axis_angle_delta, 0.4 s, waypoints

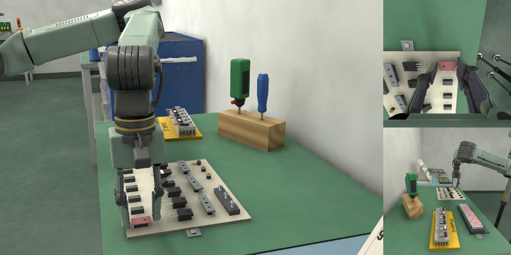R 538 -345 794, 0 0 -100, -100 -3 0, 41. Base. Camera 499 -941 1130, 20 93 -30, 98 -22 -1

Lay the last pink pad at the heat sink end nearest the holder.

position: 0.0 0.0 -0.5
